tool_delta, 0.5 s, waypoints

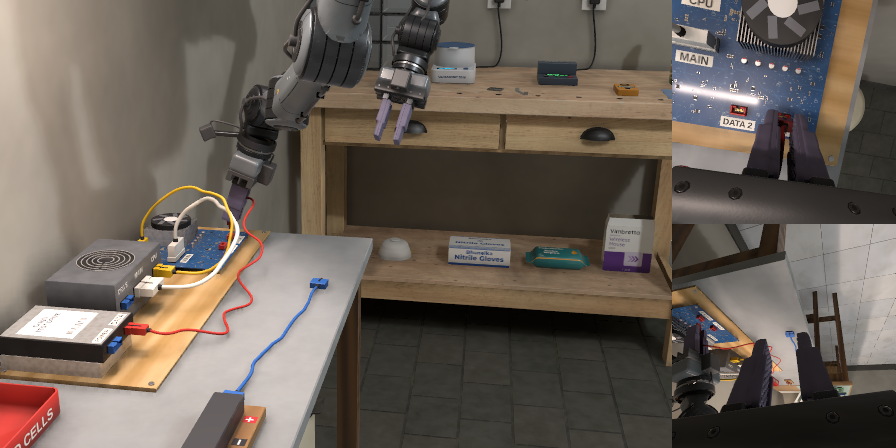R 98 377 1605, -30 81 -51, 94 16 -30, 27. L -186 502 1517, -34 94 5, 17 0 99, 14. Base. Camera 562, 0 33 95, 100 0 0

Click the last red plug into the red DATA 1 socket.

R500500500 L497499512500500500487
